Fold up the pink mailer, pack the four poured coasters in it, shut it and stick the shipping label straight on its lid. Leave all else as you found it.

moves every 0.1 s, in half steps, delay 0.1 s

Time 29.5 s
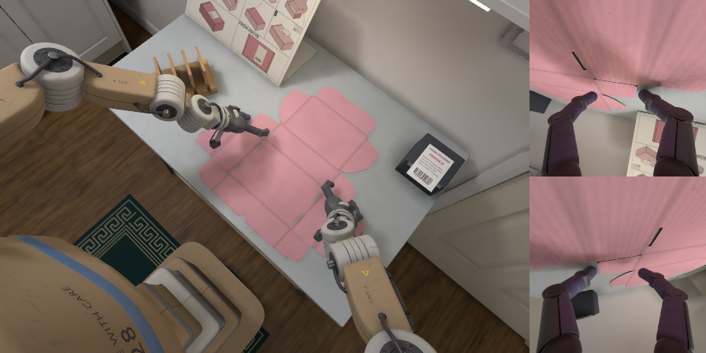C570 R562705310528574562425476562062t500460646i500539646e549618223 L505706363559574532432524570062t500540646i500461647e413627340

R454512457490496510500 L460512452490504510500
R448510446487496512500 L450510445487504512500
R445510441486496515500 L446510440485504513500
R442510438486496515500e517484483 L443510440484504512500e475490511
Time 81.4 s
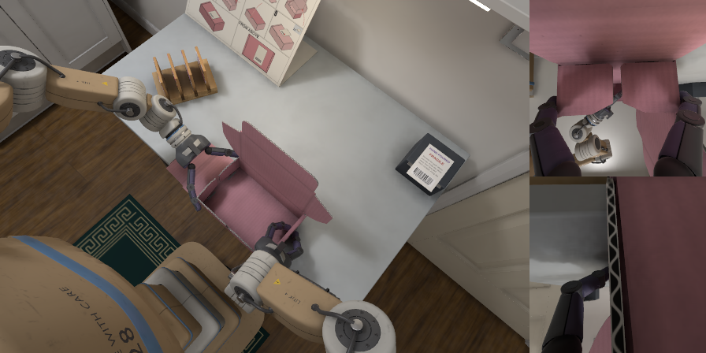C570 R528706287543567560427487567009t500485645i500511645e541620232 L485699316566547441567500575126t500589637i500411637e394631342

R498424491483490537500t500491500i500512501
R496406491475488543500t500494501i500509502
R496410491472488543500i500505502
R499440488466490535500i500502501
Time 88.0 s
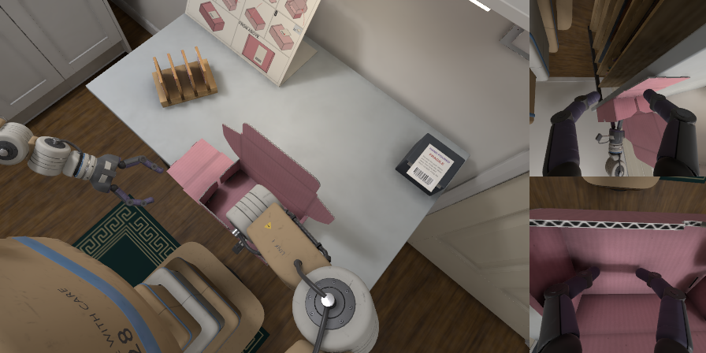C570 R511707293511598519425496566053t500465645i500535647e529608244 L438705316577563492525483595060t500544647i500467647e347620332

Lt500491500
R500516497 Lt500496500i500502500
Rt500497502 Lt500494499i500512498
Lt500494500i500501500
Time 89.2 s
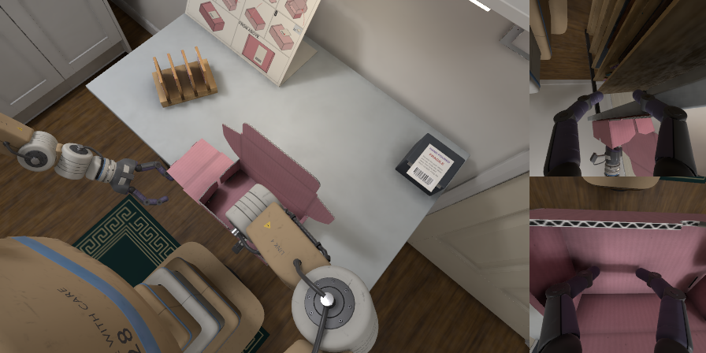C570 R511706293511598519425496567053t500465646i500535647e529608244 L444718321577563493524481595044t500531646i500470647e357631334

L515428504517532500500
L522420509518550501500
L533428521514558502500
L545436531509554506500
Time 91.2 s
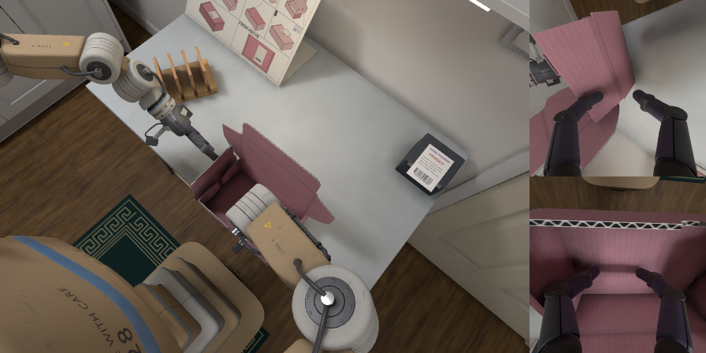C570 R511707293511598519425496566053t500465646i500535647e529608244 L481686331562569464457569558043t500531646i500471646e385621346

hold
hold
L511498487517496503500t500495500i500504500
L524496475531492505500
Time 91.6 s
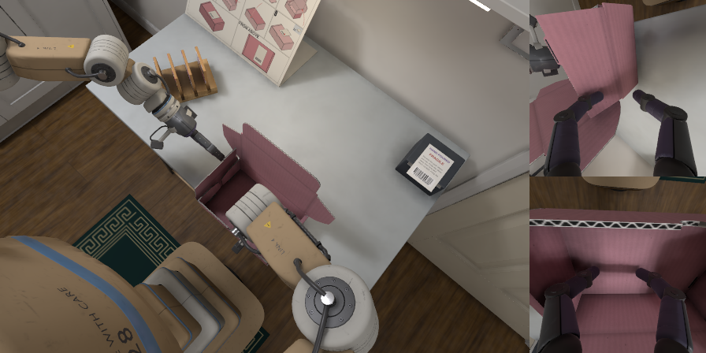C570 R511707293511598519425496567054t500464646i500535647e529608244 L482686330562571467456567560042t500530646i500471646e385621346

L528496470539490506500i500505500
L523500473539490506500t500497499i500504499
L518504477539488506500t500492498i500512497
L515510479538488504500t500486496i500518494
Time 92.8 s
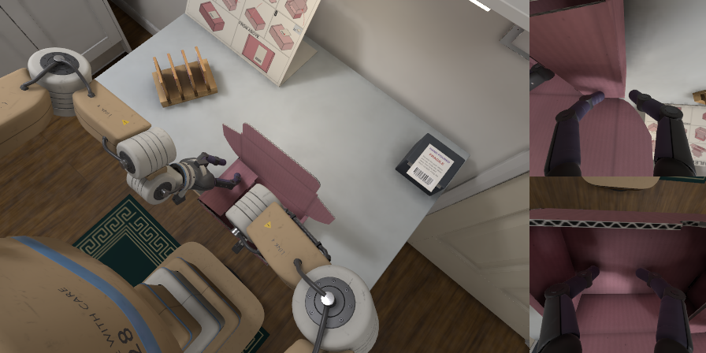C570 R511707293511598519425495566053t500465646i500535647e529608244 L488692322554572544430508571041t500525646i500468648e424628335

Rt500495502 L501548494515490504500i500496501e565500460
L502546499512492503500i500502500e537512466
L500548497508494501500i500506499e518520474
L502546496508496501500i500508499e513520478
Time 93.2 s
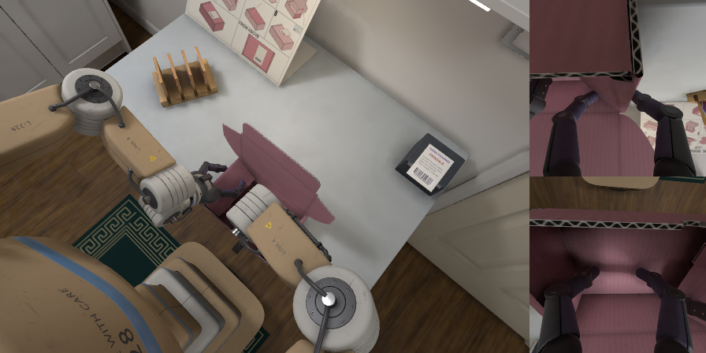C570 R511707293511598519425496566053t500465646i500535647e529608244 L489702321550567554426502567043t500525646i500465648e433630327

L500530497506498501500i500509499e508510484
Li500510499e504502495
Li500510498
Li500509498
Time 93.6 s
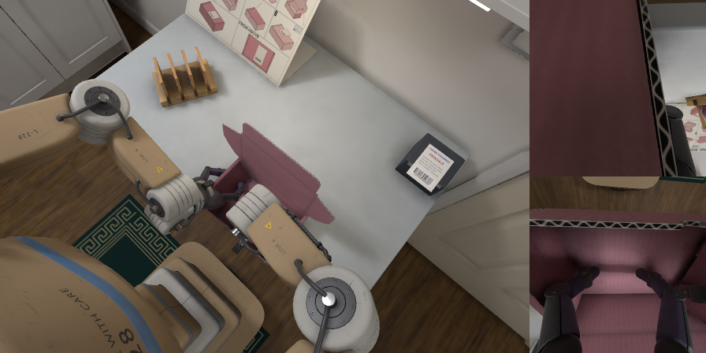C570 R511707293511598519425496566053t500465646i500535647e529608244 L489704321550567556425500567038t500525646i500471648e434631325

L500502500i500509498
Li500509498
Rt500495501 Li500510498
hold
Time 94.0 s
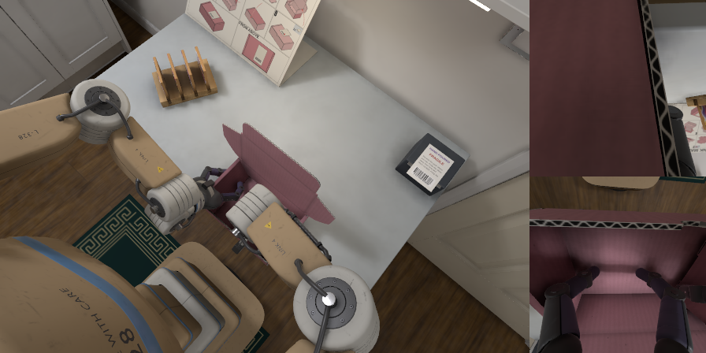C570 R511707293511598519425495566053t500465646i500535647e529608244 L489704321550567555425500567034t500525646i500474647e434631325

Li500509497
Rt500496502
hold
hold
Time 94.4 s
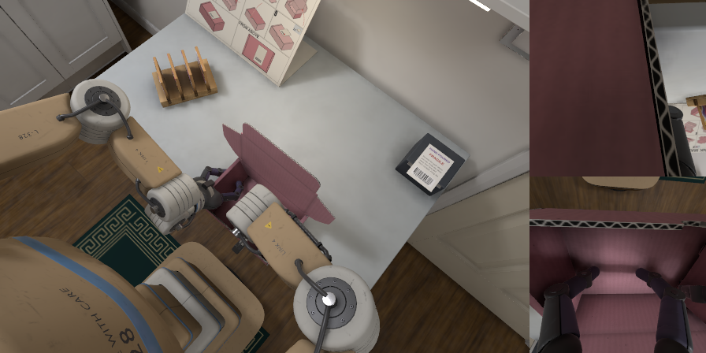C570 R511707293511598519425495566053t500465646i500535647e529608244 L489704321550567555425500567031t500525646i500477646e434631325

L498502501504498505500t500493500i500502500
L495504504506498508500t500488500i500499500e496520488
L494504505501500502500t500488500i500499501
L494502505493500490500t500498498i500508498
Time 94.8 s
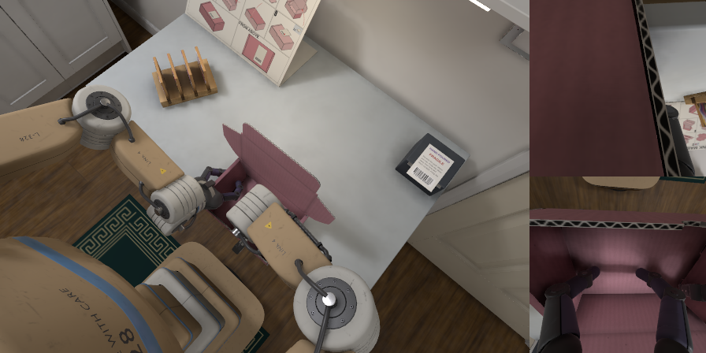C570 R511706293511598519425495566053t500465646i500535647e529608244 L488705322548567557425497566026t500517647i500475646e433633325

L494502502489500485500t500492495i500525492
L495502504488500487500t500485491i500537483
L495502504487502485500t500482491i500537481
Rt500495501 L492502503488502487500t500481491i500536481
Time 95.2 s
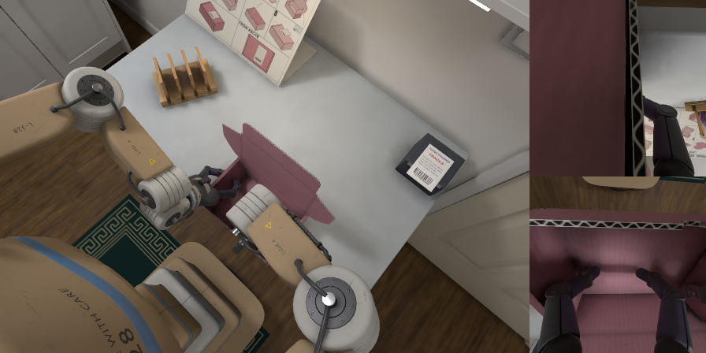C570 R511706293511598519425496567053t500465646i500535647e529608244 L488705323556566551426512566017t500514644i500481646e432624331

L492500503491500492500i500535482
hold
Lt500483493i500530484
Lt500483492i500525486
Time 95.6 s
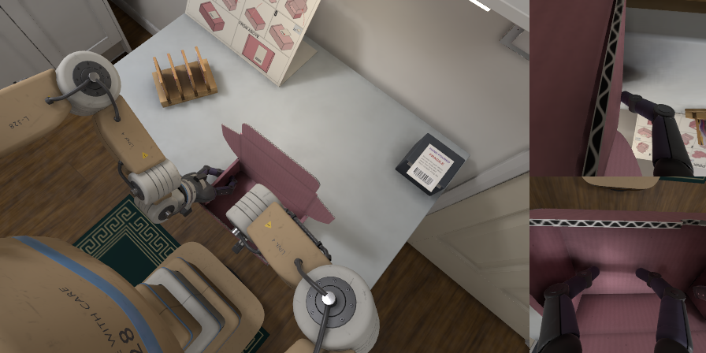C570 R511707293511598519425495566054t500465646i500535647e529608244 L487705323557566549426516565004t500510643i500490643e433620332

R502514496
R502504496504498505500 Lt500488495i500519491
R502486496504496505500 L502500499t500494499i500511496
R506460498 L505500504t500496499i500509496
R510436500t500501500 L508500511
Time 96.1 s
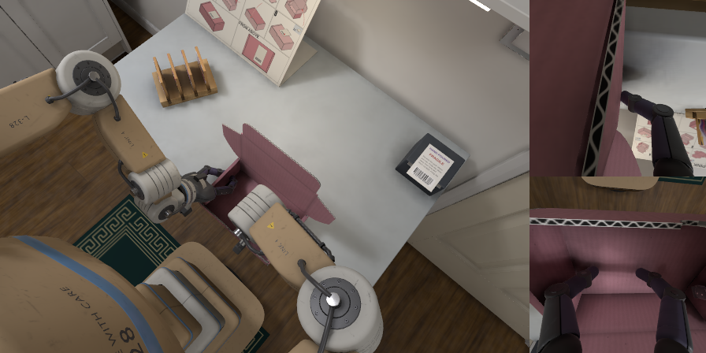C570 R511704293509598520424494565057t500461647i500535647e531605243 L487705323557566549426516565005t500510644i500489645e433620332

R518426507510498510500t500503499 L515502524t500493498i500512495
R528428514517496520500t500504499 L522502533500502500500e506466505
R545432514522494526500 L532500544e493472515
R559444506522494526500 L533500548500502500500e483484517
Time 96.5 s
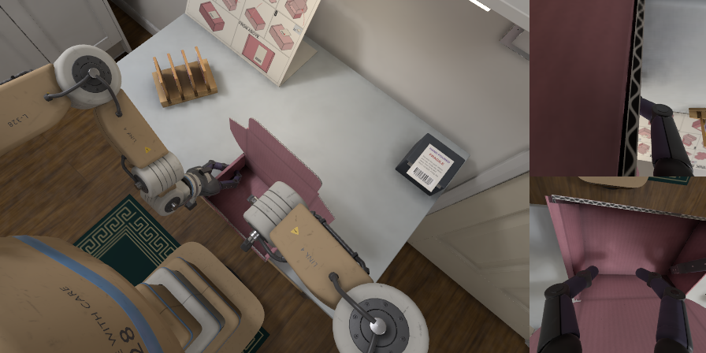C570 R517688296497595530425478562054t500464646i500535647e544597233 L492705331557566548427515566005t500511645i500489645e433615333

R572460494523494525500 L530500548t500490496i500516493e482492516
R582474477523494525500 L526500543500502500500t500488495i500518492e482498513
R578484460523494525500 L520500527t500487494i500520490e485500511
R567484453522494523500 L511500519499502498500t500486493i500522489e488504507
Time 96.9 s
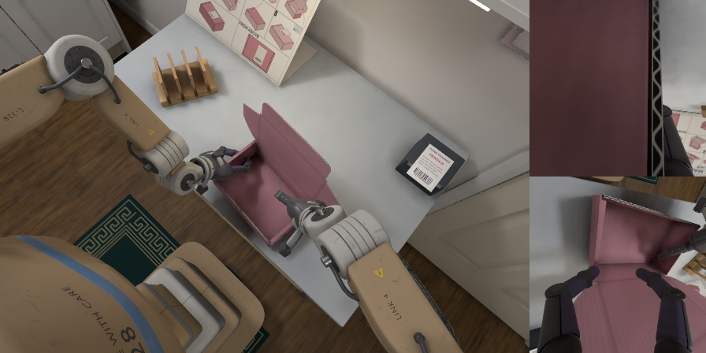C570 R531681294482589543427459555054t500465646i500535647e559598212 L498705339558566548427515567004t500510645i500489645e430614335

R542490466515496514500 L504502509t500485492i500524487
Lt500484492i500525487
R499502498 Lt500485493i500524488
hold
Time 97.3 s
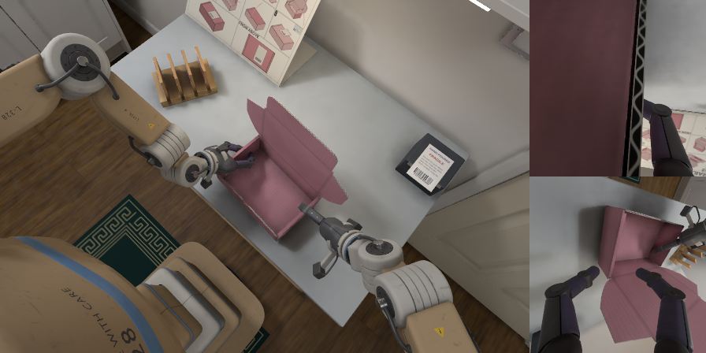C570 R538679289473583550430448549054t500465646i500535647e562600203 L499705341558566547428516567004t500510645i500490645e429615336

Li500523488
Lt500486493i500522488
R497502500 Lt500487494i500521489
R496502501 L496502498i500520490
hold
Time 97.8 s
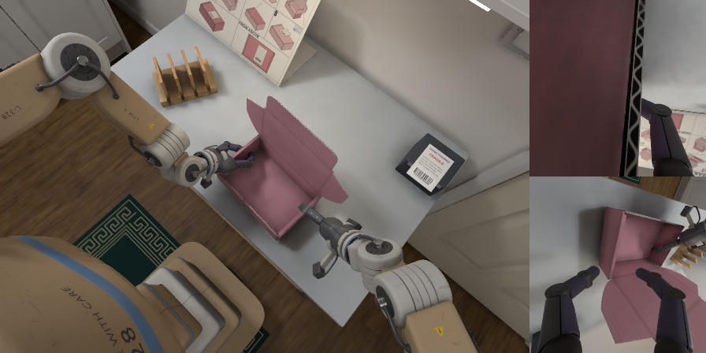C570 R538679289473583549430448549054t500465646i500535647e562600203 L499705341558566547428516567004t500510645i500490645e429615336

R496502498
hold
Lt500492497i500513494
L499502498502500503500t500497499i500506498
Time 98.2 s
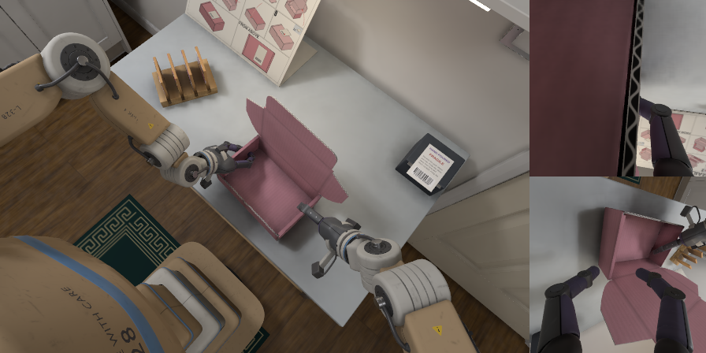C570 R538679289473583549430448549054t500465646i500535647e562600203 L499705341558566547428516567004t500510645i500490645e429615336

L499504498510500510500t500498499i500505498e501518494
L500506497513500515500
L499508498515500517500t500496499i500506498
L499510498513500511500i500508497
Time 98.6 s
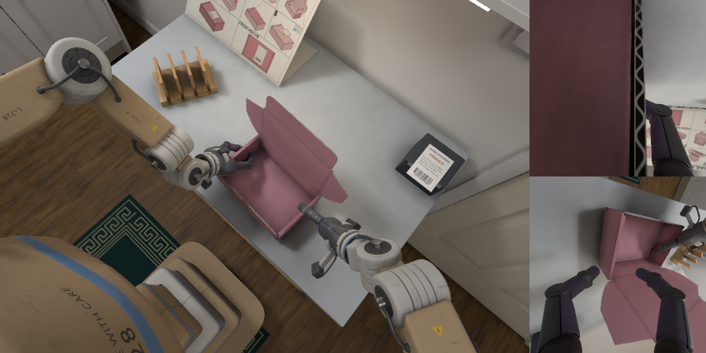C570 R538679289473583549430448549054t500465646i500535647e562600203 L499705341554567552427506568006t500511645i500489645e430618334

L499512498510500503500t500495498
L499514498506500498500t500494497i500509496
L497516500505500496500t500493497i500510496
L497516500505500496500i500510496
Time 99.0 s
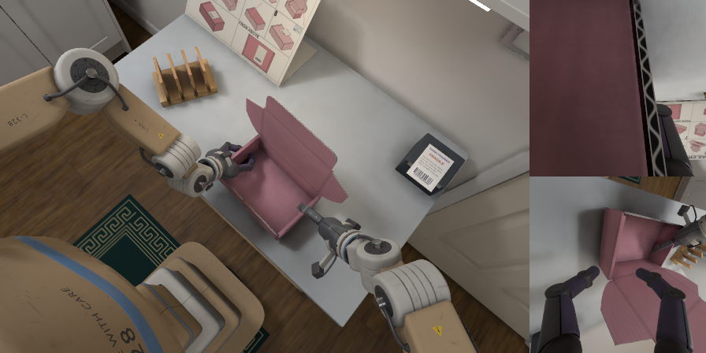C570 R538679289473583549430448549054t500465646i500535647e562600203 L499706341553564556427500568005t500511645i500490645e432620332

hold
R498502501498500501500
Li500509497
R498500501500500500500
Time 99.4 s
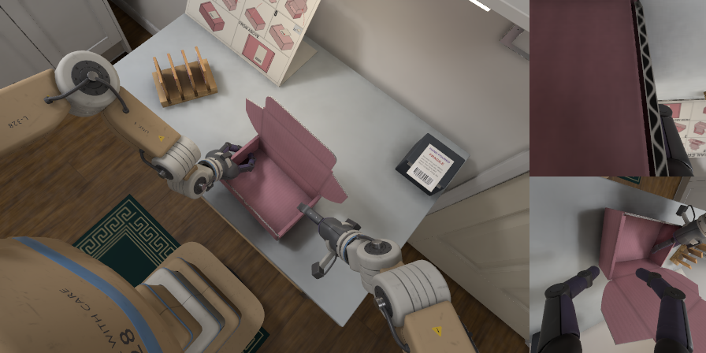C570 R538679289473583549430448549054t500465646i500535647e562600204 L499706341552564556427500568005t500511645i500490644e432621332

hold
hold
R499502498 L496510501494504495500t500496499i500505499e488494511
L496508501486508491500t500501500i500501500e473486525
L495504504482510486500t500502500i500498500e464482529
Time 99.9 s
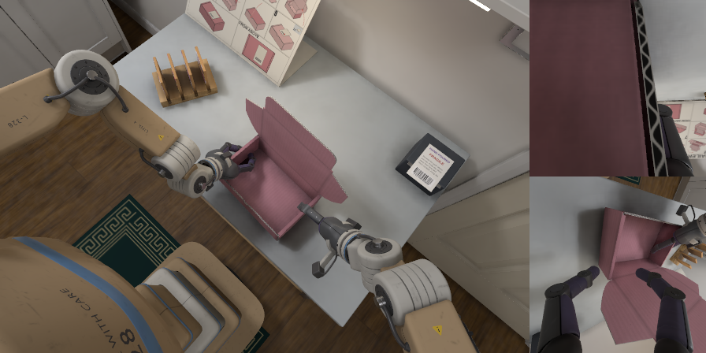C570 R538679289473583549430448549054t500465646i500535647e562600203 L499706341554565553428504569005t500511645i500490645e429619335

L496492501479512488500t500504500i500496500e456480532
L496460498471512501500t500509500i500489501e442466540
L494424495462514516500t500511500i500488501
L490404497456512525500t500507500i500492501
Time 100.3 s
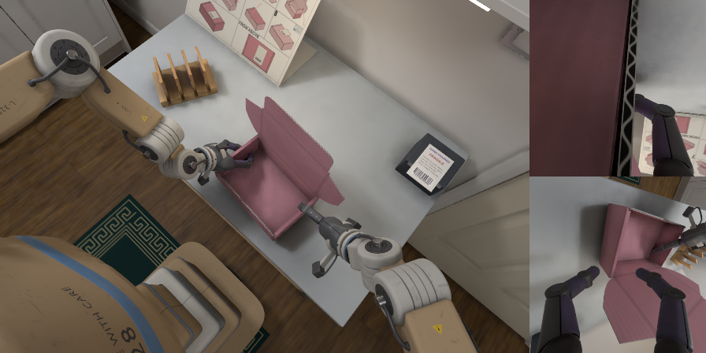C570 R538679289473583549430448549054t500465646i500535647e562600203 L499701340558573536433518572018t500518646i500483645e419612342

L488412497457510529500
L487444499465508533500
L485478503476508538500
L484498505483508537500
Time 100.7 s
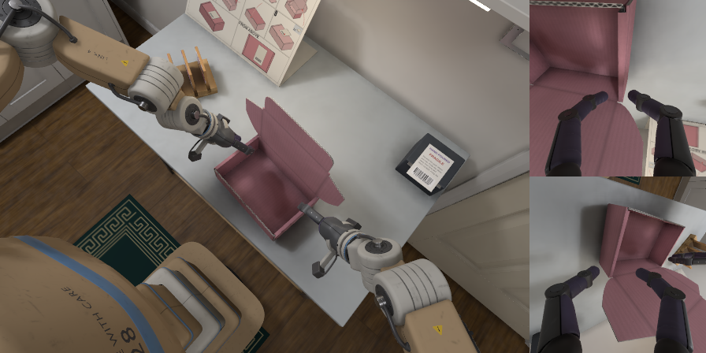C570 R538679289473583549430448549054t500465646i500535647e562600203 L495687340540591509433522571029t500523646i500478646e419600343

L484500505486506538500i500499501
L484502505486506538500
L486500505486506535500
L490500503491504522500
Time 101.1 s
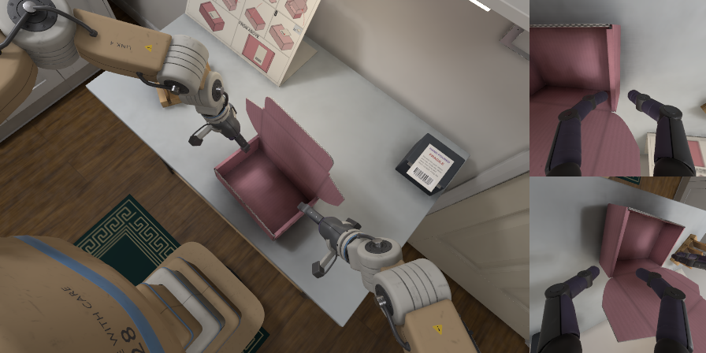C570 R538679289473583549430448549054t500465646i500535647e562600203 L492687341518598498432513572030t500523646i500477647e431597336

hold
L496502498501500502500
hold
hold
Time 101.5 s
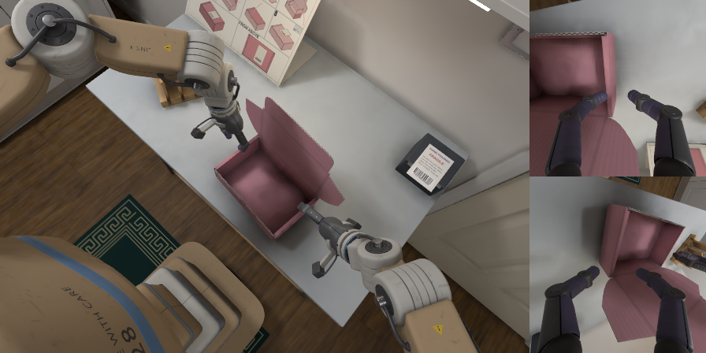C570 R538679289473583549430448549054t500465646i500535647e562600203 L492687341511599496432511573030t500523646i500477647e434597334

R509488488510516520500t500497500i500503500 L494514499500504500500
R522472479517530540500 L493526500500506500500
R529464472521536549500e517528408 L494530499500506500500
R527464475522538551500 L497528500
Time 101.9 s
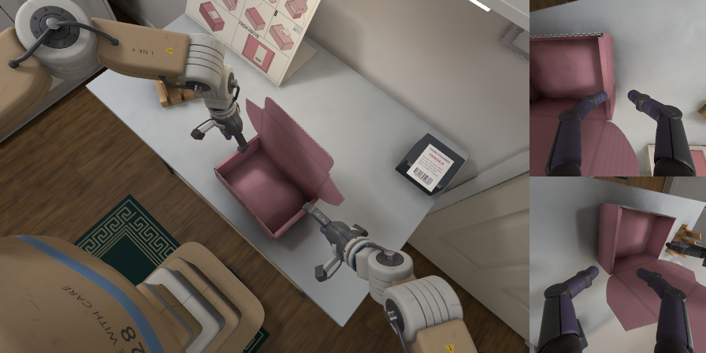C570 R541675287467573559448433553058t500462646i500537647e565604190 L491690341511599495434511575030t500523646i500477647e434599334

R523464478522538551500 L496522501
R523464481523538552500
R521460485522536551500
R521458487522538551500
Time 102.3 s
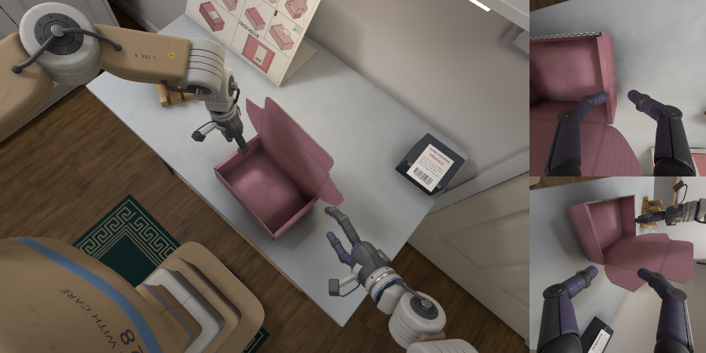C570 R547665282464546581497413548059t500462646i500538647e565611173 L492692341512599494435512575029t500523646i500478645e434600334

R519456489522538551500 Li500498503
R517458490521534546500
R511472495514522529500
hold
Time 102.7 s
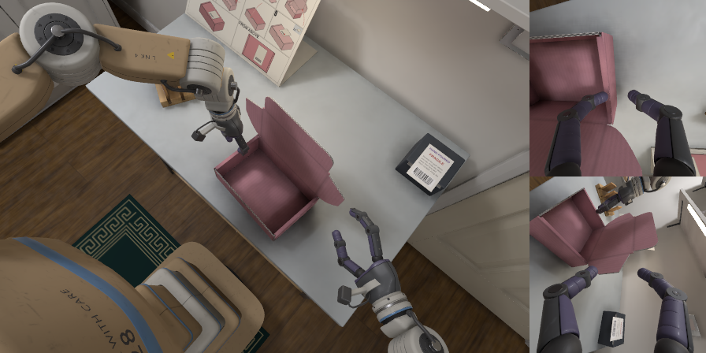C570 R551657280472526593532412534059t500462646i500538647e562616163 L492692341512599494435512575029t500523646i500478645e434600334

Li500498503
R496502501 Li500498504
hold
R497502500500500500500 L493518500i500497504
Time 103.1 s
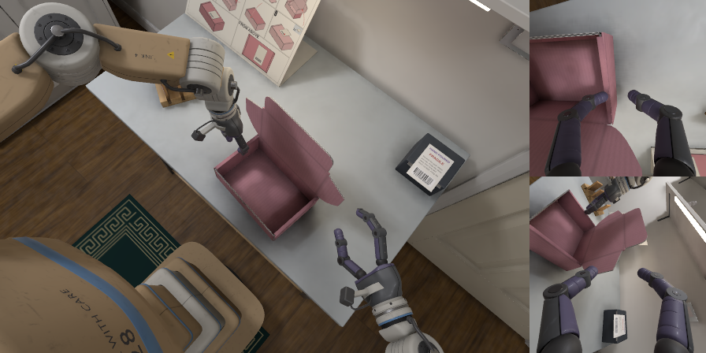C570 R551656280473524593535412532059t500462646i500538647e562616163 L492691341512599494435512575028t500523646i500478646e434600334

L493520500
hold
L494522502i500496504
Li500495504
L493516500
L493496500i500494504
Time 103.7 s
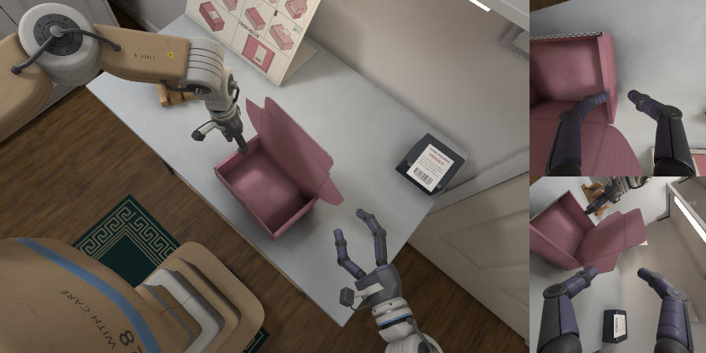C570 R551656280473524593535412532059t500462646i500538647e562616163 L492691341512599494435512575029t500523646i500478646e434600334

L493476500
L496474498e502472496
Li500502498
Li500504497
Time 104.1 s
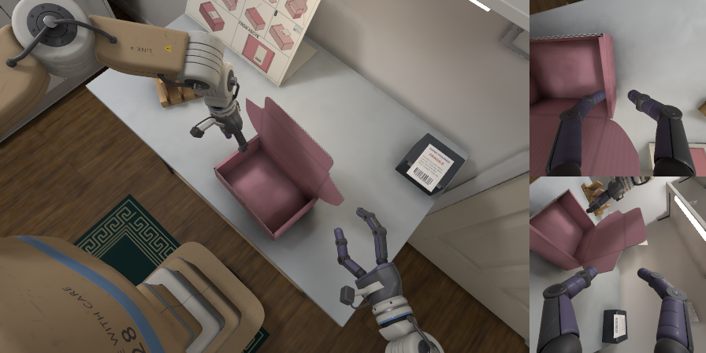C570 R551656280473524593535412533059t500462646i500538647e562617163 L491687341511599495435511575032t500523646i500475649e434596334

L497500500
hold
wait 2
L496502501
hold
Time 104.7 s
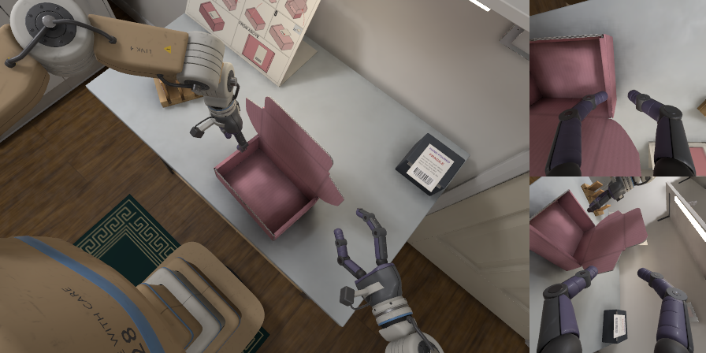C570 R551656281473524593534412533059t500462646i500538647e562616163 L491687341511599495435511575030t500523646i500477647e434596334

hold
hold
L465488496509504488500t500512501i500488500e441496538
L435470496519510476500t500524501i500476500
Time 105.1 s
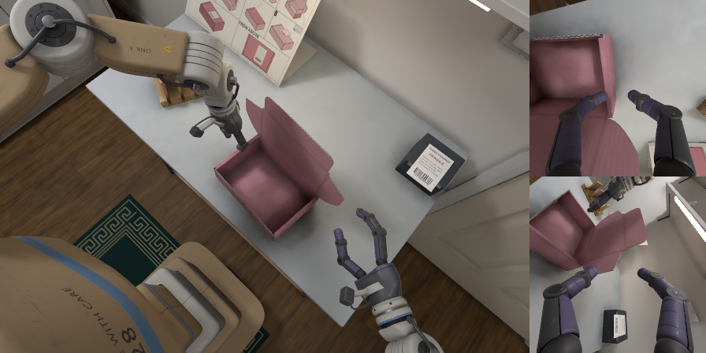C570 R551656280473524593535412533059t500462646i500538647e562616163 L489687341513599497436510576033t500525646i500476647e430596337

L411456503524512468500t500534500i500466499
L404458511522514469500t500531499i500469499
L403470524520514470500t500520499i500479499
L400484539520514470500
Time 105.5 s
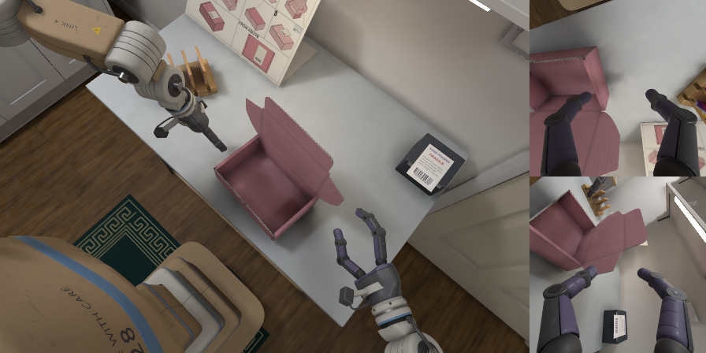C570 R551656280473524593534412533059t500462646i500538647e562616163 L473678344533594510445510583099t500559646i500443647e397593348

L398496557520512470500
L398504567520512470500
L397510573522512469500t500499500
L398512574522514469500
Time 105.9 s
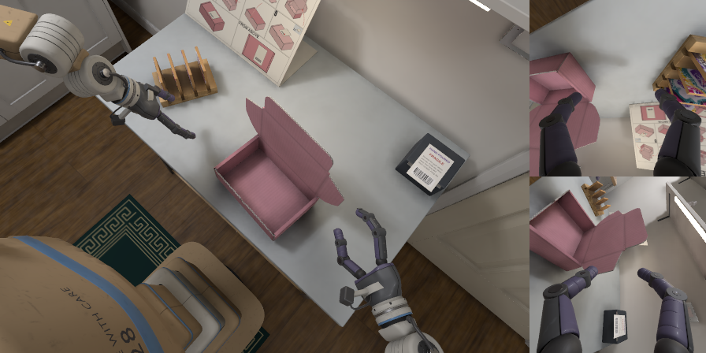C570 R551656281473524593534412533059t500462646i500538647e562616163 L453677356553582520454509588111t500564646i500437647e360601343

L398510575523514471500
L401510578525512469500
L418516578522510472500
L435528580518508474500
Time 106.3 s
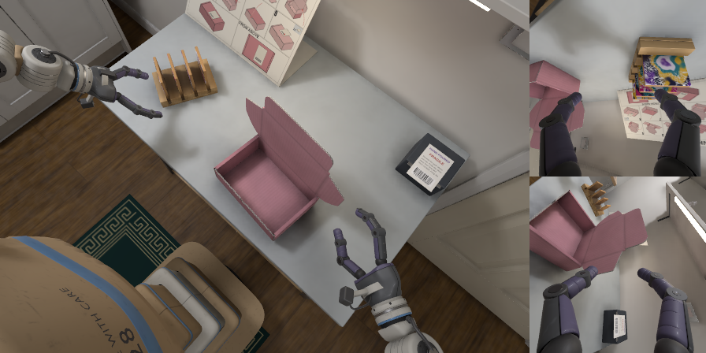C570 R551656281473524593534412533059t500462646i500538647e562616163 L433679372571565526464503593110t500563646i500437647e341604330

L460542584512504479500
L482548580508500484500
L498532548
hold
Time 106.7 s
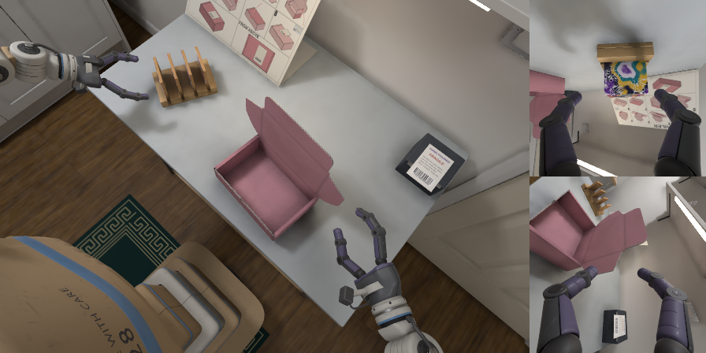C570 R551656281473524593534412533059t500462646i500538647e562616163 L426687389580554528467500594110t500563646i500437647e348609336

hold
hold
L502502499
hold
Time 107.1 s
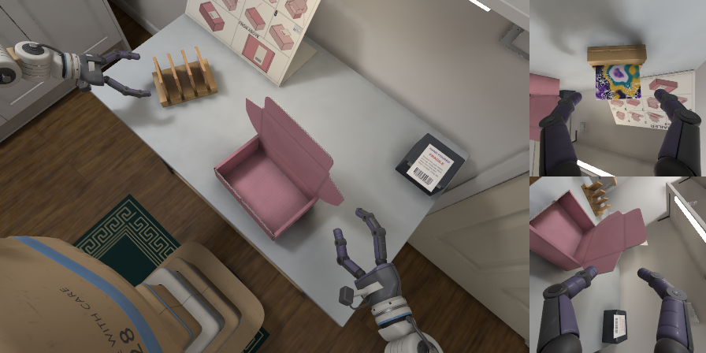C570 R551656281473524593534412533059t500462646i500538647e562616163 L426687390580553529466500594110t500563646i500437647e349609336

L511512502t500497501i500504501
L528528504t500491501i500514502
L538538507t500497501i500506501
L538538507t500491501i500514501
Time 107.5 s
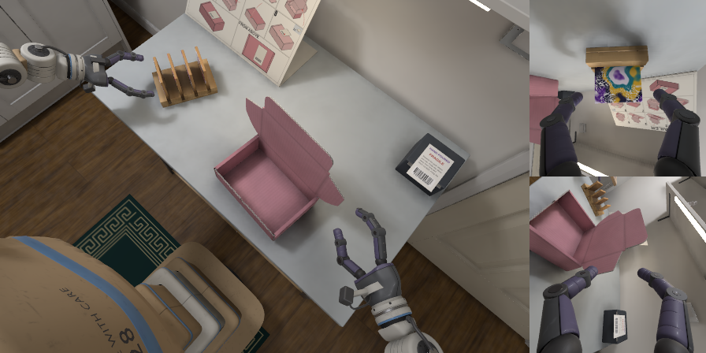C570 R551656281473524593534412533059t500462646i500538647e562616163 L431692391580553528466500594095t500557647i500446648e354613339

L532530506t500503499i500494499
L525522507
L518516504
Li500496499
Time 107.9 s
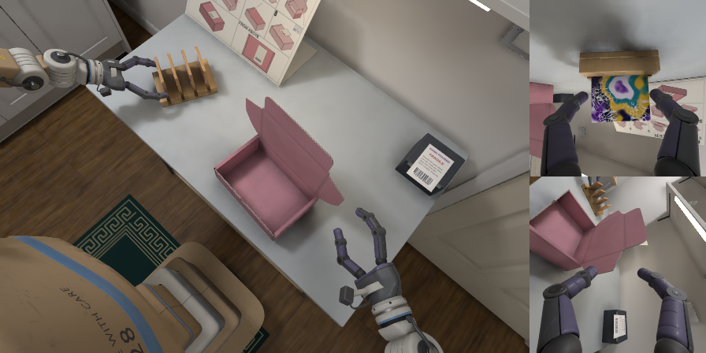C570 R551656281473524593534412533059t500462646i500538647e562616163 L437696393580553528466500594100t500559646i500442647e360617341

L502502499
hold
hold
hold
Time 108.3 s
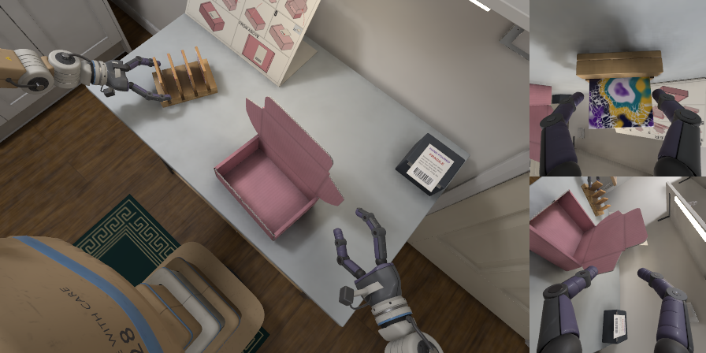C570 R551656281473524593534412533059t500462646i500538647e562616163 L437697393580553529466500594104t500560646i500440647e361617341

hold
hold
L502500499
hold
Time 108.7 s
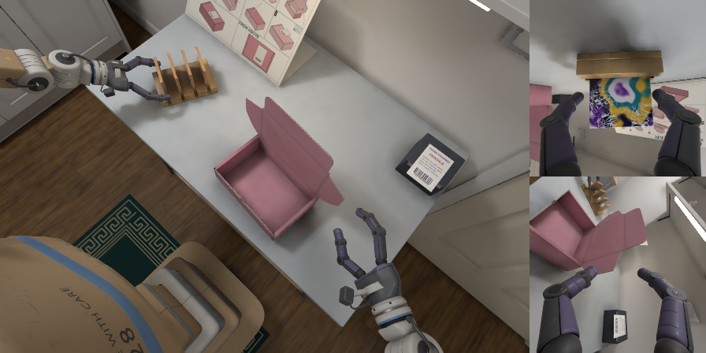C570 R551656281473524593534412533059t500462646i500538647e562616163 L437697393580553529466500594104t500560646i500440647e361617341

hold
hold
hold
hold
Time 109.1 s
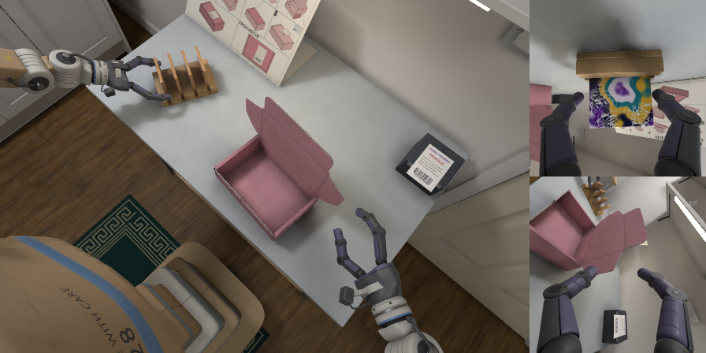C570 R551656281473524593534412533059t500462646i500538647e562616163 L438697393580553529466500594104t500560646i500440647e361617341

hold
hold
hold
hold
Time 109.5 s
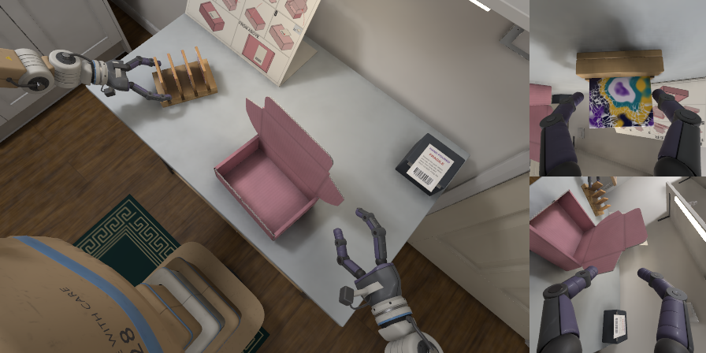C570 R551656281473524593534412533059t500462646i500538647e562616163 L438697393580553529466500594104t500560646i500440647e361617341

hold
hold
Lt500489500i500508500
Lt500486500i500511500
